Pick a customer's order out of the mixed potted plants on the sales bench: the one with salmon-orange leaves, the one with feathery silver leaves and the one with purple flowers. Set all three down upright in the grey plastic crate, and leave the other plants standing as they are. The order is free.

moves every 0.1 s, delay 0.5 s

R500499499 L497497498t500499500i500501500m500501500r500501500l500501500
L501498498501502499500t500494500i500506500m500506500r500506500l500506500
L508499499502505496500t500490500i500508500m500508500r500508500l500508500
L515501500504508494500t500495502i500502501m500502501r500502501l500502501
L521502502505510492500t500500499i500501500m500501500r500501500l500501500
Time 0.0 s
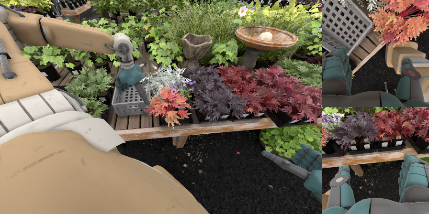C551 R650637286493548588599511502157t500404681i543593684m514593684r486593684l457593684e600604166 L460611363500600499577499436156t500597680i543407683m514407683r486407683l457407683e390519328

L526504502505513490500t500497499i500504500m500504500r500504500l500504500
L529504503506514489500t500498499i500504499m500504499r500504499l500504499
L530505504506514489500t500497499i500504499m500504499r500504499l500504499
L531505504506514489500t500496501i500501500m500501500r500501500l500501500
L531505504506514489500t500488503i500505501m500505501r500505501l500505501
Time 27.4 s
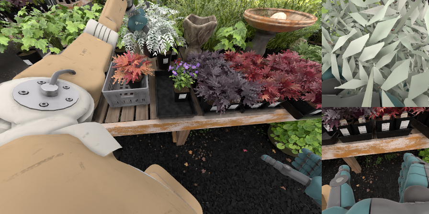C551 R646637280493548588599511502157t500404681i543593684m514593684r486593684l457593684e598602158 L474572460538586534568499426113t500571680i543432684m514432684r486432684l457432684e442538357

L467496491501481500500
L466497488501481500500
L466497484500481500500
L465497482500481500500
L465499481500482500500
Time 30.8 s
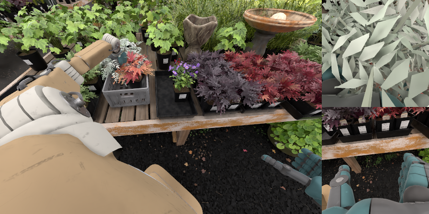C551 R646637281493548587599511502157t500404681i543593684m514593684r486593684l457593684e598602158 L422618449489586550598500521113t500571680i543432684m514432684r486432684l457432684e403563337

L500502500
L500502500
L500502499
L501502499
L500501499
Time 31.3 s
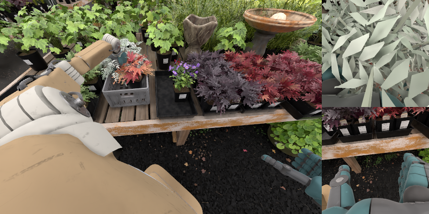C551 R646637281493548587599511502157t500404681i543593684m514593684r486593684l457593684e598602158 L422619449489586550598500521113t500571680i543432684m514432684r486432684l457432684e404564337

L500501499
L500502499
L500502499
L500502499
L500502498
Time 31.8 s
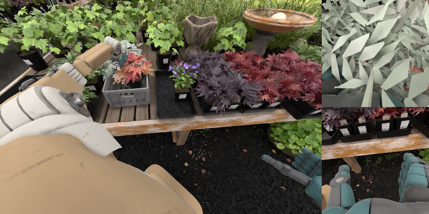C551 R646637281493548587599511502157t500404681i543593684m514593684r486593684l457593684e598602158 L422622450489586550598500521113t500571680i543432684m514432684r486432684l457432684e405566337

L501502498
L500502498
L500502499
L499502498
L500502498
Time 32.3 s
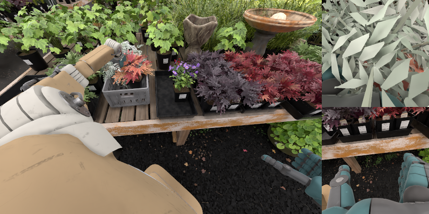C551 R646637281493548587599511502157t500404681i543593684m514593684r486593684l457593684e598602158 L421625450489586550598500521113t500571680i543432684m514432684r486432684l457432684e406568337

L500502498
L500502498
L500502498
L500502498
L500501498
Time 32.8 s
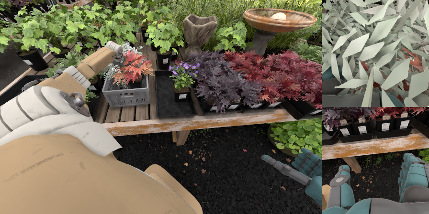C551 R646637281493548587599511502157t500404681i543593684m514593684r486593684l457593684e598602158 L421628450489586550598500521113t500571680i543432684m514432684r486432684l457432684e407570337

hold
L500497498
hold
hold
hold
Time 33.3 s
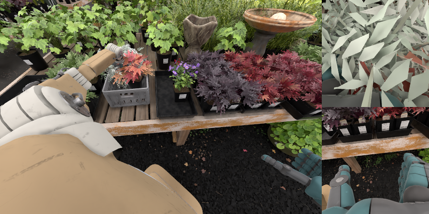C551 R646637281493548588599511502157t500404681i543593684m514593684r486593684l457593684e598602158 L421631451489585551598500521113t500571680i543432684m514432684r486432684l457432684e407571337

hold
hold
L500498499t500489501i500505501m500505501r500505501l500504501
Lt500498500i500501500m500501500r500501500l500501500
Lt500501500i500499500m500499500r500499500l500499500
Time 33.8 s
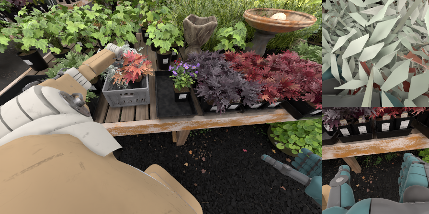C551 R646637281493548588599511502157t500404681i543593684m514593684r486593684l457593684e598602158 L421631450489585551598500521113t500571680i543432684m514432684r486432684l457432684e407571337

Lt500502500i500499500m500499500r500499500l500499500
Lt500502500i500498500m500498500r500498500l500498500
Lt500502500i500497500m500497500r500497500l500497500
Lt500505500i500496500m500495500r500495500l500496500
Lr500496500
L500498499t500503500m500498500r500498500
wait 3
L500494498
L500486498
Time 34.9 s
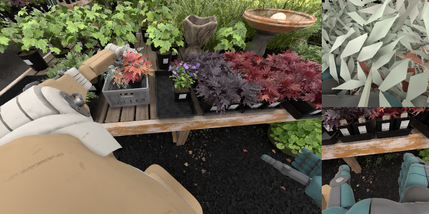C551 R646637281493548588599511502157t500404681i543593684m514593684r486593684l457593684e598602158 L421631451489585551598500521125t500576680i543426684m514426684r486426684l457426684e407571337

L500476498
L500467498
L500461498
L500456499
L500456499
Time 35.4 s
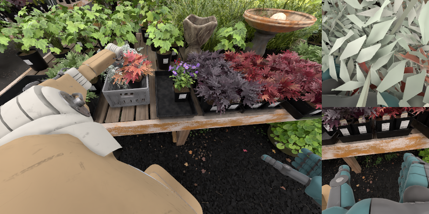C551 R646637281493548587599511502157t500404681i543593684m514593684r486593684l457593684e598602158 L422629450489585551598500521125t500577680i543426684m514426684r486426684l457426684e407570337

L499460499
L499468499
L500476499
L500484498
hold
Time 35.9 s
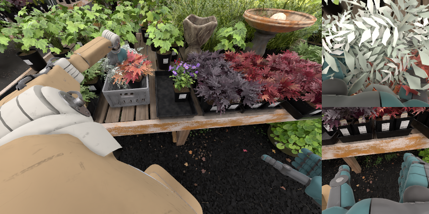C551 R646637281493548588599511502157t500404681i543593684m514593684r486593684l457593684e598602158 L422609450489585551598500521125t500577680i543426684m514426684r486426684l457426684e403559338

hold
hold
hold
hold
hold
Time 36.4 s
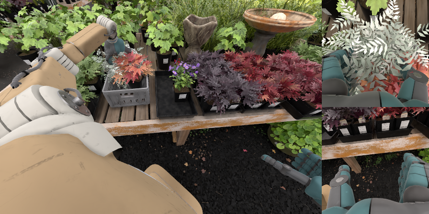C551 R646637281493548588599511502157t500404681i543593684m514593684r486593684l457593684e598602158 L422599451489585551598501521125t500577680i543426684m514426684r486426684l457426684e402553339

hold
L500498498
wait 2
L500487498t500502500i500499500m500499500r500499500l500499500
L501475498t500507500i500493500m500493500r500493500l500493500
L503461497500501500500t500509500i500491500m500491500r500491500l500491500
L506454495500503500500
L513452490501506500500
L522455487501510499500
L531463483501514499500
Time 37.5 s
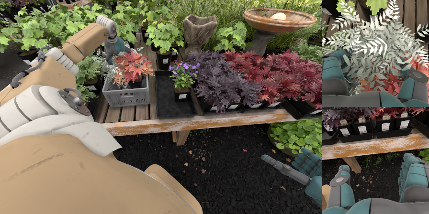C551 R646637281493548587599511502157t500404681i543593684m514593684r486593684l457593684e598602158 L422596450489585551598500521126t500577680i543426684m514426684r486426684l457426684e402551339

L538473479500517499500
L540485477500518500500
L541492478501519499500
L541497478501519498500
L542498477501519498500
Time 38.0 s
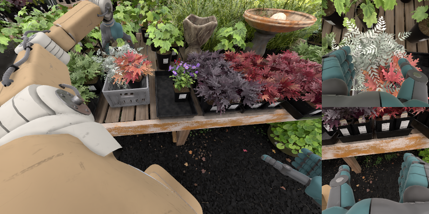C551 R646637281493548588599511502157t500404681i543593684m514593684r486593684l457593684e598602158 L430574447495585553600500510143t500586680i543417683m514417683r486417683l457417683e399538339

L542498477501519499500
L542498478501519499500
L542498478500518499500
L543499478500519499500
L542499478501519498500
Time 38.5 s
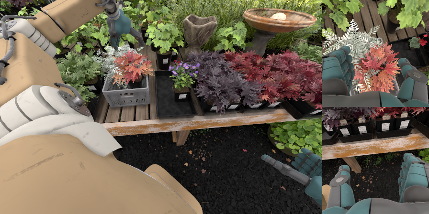C551 R646637281493548588599511502157t500404681i543593684m514593684r486593684l457593684e598602158 L452568436513584552597499476143t500586680i543417683m514417683r486417683l457417683e396532336

L542499478501519498500
L542498478501518499500
L542498478500518499500
L542498479500518499500
L542498479501518499500
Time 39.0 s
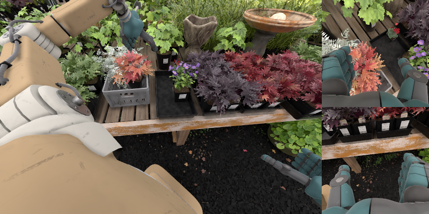C551 R646637281493548587599511502157t500404681i543593684m514593684r486593684l457593684e598602158 L475568425531583546583499445143t500586680i543417683m514417683r486417683l457417683e399538339

L542499478501519499500
L542501479501519499500
L542507480500518499500
L541516480500517499500
L535527482501515499500
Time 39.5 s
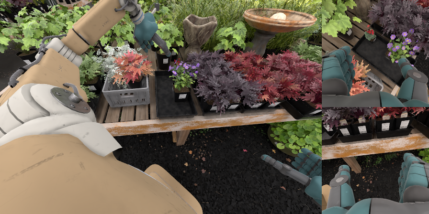C551 R646637281493548587599511502157t500404681i543593684m514593684r486593684l457593684e598602158 L499568414546582533560499420143t500586680i543417683m514417683r486417683l457417683e412552346

L529537485501513499500
L519545490500509499500
L510550494500505500500
L503552497
L500551498
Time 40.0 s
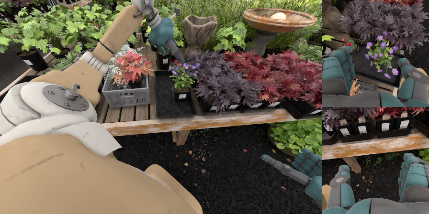C551 R646637281493548587599511502157t500404681i543593684m514593684r486593684l457593684e598602158 L521574403556581517530500404143t500586680i543417683m514417683r486417683l457417683e430566350

L499546499
L498541499
L499530500
L499519500
L499508499
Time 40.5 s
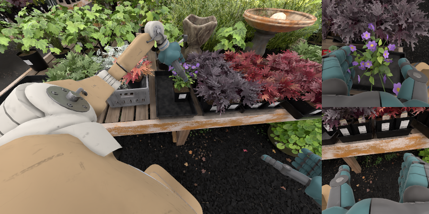C551 R646637281493548587599511502157t500404681i543593684m514593684r486593684l457593684e598602158 L529600399558581511518500402143t500586680i543417684m514417684r486417684l457417684e435584342

L499501499
hold
hold
hold
hold
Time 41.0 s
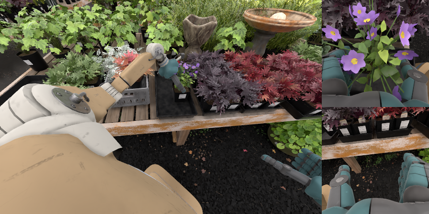C551 R646637281493548588599511502157t500404681i543593684m514593684r486593684l457593684e598602158 L529617399558581511518500402143t500586680i543417684m514417684r486417684l457417684e435591337

L499498500
hold
L499498500
L499498500
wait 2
L499500500
L500502500
L501504500
L502504500
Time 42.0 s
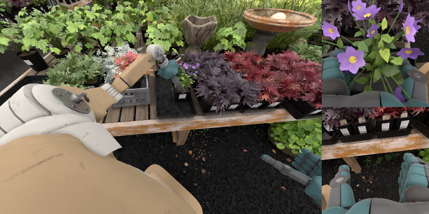C551 R646637281493548588599511502157t500404681i543593684m514593684r486593684l457593684e598602158 L529618400558581511518500402143t500586680i543417684m514417684r486417684l457417684e435591337

L501504500
L501503500500500499500
L501504500
L501504500
L500504500
L500504500
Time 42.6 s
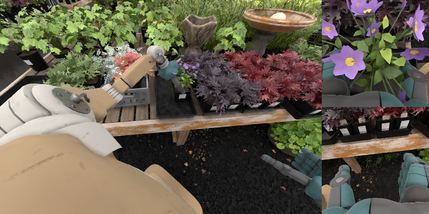C551 R646637281493548588599511502157t500404681i543593684m514593684r486593684l457593684e598602158 L530620400558581511518500402143t500586680i543417684m514417684r486417684l457417684e436592337

L500504500
L501504499
L501504499
L501504499
L500503500
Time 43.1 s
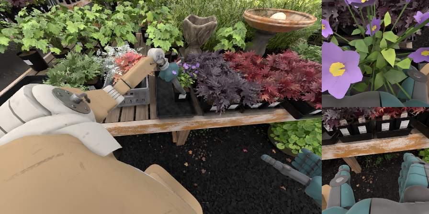C551 R646637281493548588599511502157t500404681i543593684m514593684r486593684l457593684e598602158 L531623401558580511518500402143t500586680i543417684m514417684r486417684l457417684e437594336

L500503500
L500504500
L500503499
hold
hold
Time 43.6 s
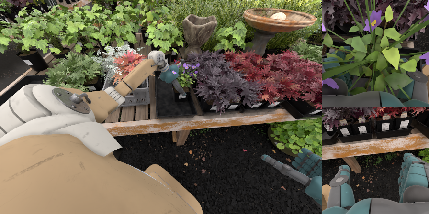C551 R646637281493548588599511502157t500404681i543593684m514593684r486593684l457593684e598602158 L531626401558580511518500402143t500586680i543417684m514417684r486417684l457417684e438595335

L500499500t500499500
L500503500t500493500i500506500m500506500r500506500l500506500
L501508500t500488500i500512500m500512500r500512500l500512500
L502510500t500488500i500512500m500512500r500512500l500512500
L502508500500500501500t500488500i500511500m500511500r500511500l500511500
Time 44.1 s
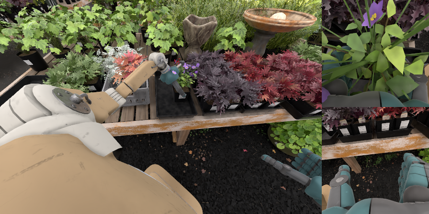C551 R646637281493548588599511502157t500404681i543593684m514593684r486593684l457593684e598602158 L532628401558580511518500402143t500586680i543417684m514417684r486417684l457417684e439596334

Lt500488500i500512500m500512500r500499500l500512500
L500500499500500500500t500499500i500500501m500499500r500500501l500499500
Lt500494501i500501500m500501500r500501500l500501500
Lt500486502i500504501m500504501r500504501l500504501
Lt500481502i500508501m500508501r500508501l500508501
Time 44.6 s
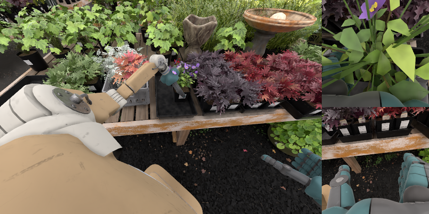C551 R646637281493548588599511502157t500404681i543593684m514593684r486593684l457593684e598602158 L533632401558581511518500402122t500576680i543428684m514428684r486428684l457428684e441597333

hold
Lt500480501i500509501m500509501r500510501l500509501
hold
hold
hold
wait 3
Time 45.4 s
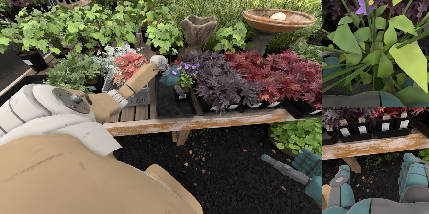C551 R646637281493548588599511502157t500404681i543593684m514593684r486593684l457593684e598602158 L533632401558581510518500402114t500571681i543431684m514431684r486431684l457431684e441597333

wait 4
R499497499 L499497499
R499493499e500497504 L499494500e505495500
R500488500e500493505 L500488500e505490500
R500483500e499488506 L500481500e506484500
R499480499e499485507 L500477499e506480499
R499476499e499481506 L499472499e505477500
R499473499e500480505 L499470499e505476501
R500472499e501480505 L499470499e505476501
R500475499e500481506 L499474499e506477500
R500478499e499482507 L499477499e506478499
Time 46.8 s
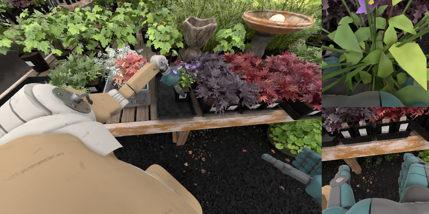C551 R647636282493548588599511502157t500404681i543593684m514593684r486593684l457593684e598602159 L534632402558581511518500402114t500571681i543432684m514432684r486431684l457432684e442597334

R499478500e499483507 L499478500e506478499
R499479499e499483507 L499478500e505479499
R499479499e499483506 L499477499e505479500
R499479499e499483506 L499477499e505479500
R499479499e499483507 L499478499e505479500
